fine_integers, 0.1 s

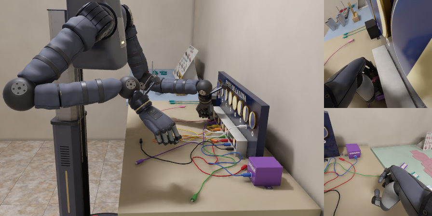R 334 -329 139, 22 26 -94, 77 -64 0, 10, tips 17 29 107, 18 65 107, 7 43 74, -10 40 66, -21 39 59. L 522 260 14, 32 -7 -94, 23 -96 15, 2, tips 15 -35 105, 18 -59 109, 7 -45 63, -10 -43 56, -22 -41 51. Base. Camera 375 -1307 558, -6 95 -30, 100 8 2
33432,-32941,13867,-26806,-12503,-4772,992,1720,2923,10658,1754,6484,10749,667,4345,7382,-969,4036,6615,-2097,3929,5915,52199,26041,1351,29673,3830,4784,198,1473,-3500,10519,1804,-5888,10914,675,-4509,6273,-1029,-4323,5574,-2199,-4141,5061,0,0,0

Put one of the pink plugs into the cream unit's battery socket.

33519,-32938,13834,-26806,-12499,-4756,965,1655,2933,10660,1757,6458,10738,665,4312,7347,-972,4040,6632,-2145,3925,5848,52359,26018,1261,29660,3845,4780,823,1578,-2942,10671,1756,-6441,10811,676,-4462,6423,-1036,-4237,5667,-2179,-4090,5159,19,0,-3
